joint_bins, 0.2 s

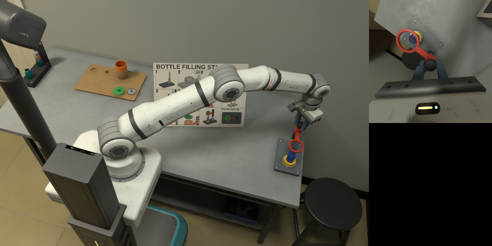R joints 57 61 51 0 68 167, 452 -611 184, 0 0 -100, 69 72 0, 28. Torso joints 579. Base. Camera -490 -409 1246, 59 19 -78, 31 -95 1

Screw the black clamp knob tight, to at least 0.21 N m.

128 128 128 128 128 128 91 128 128 128 128
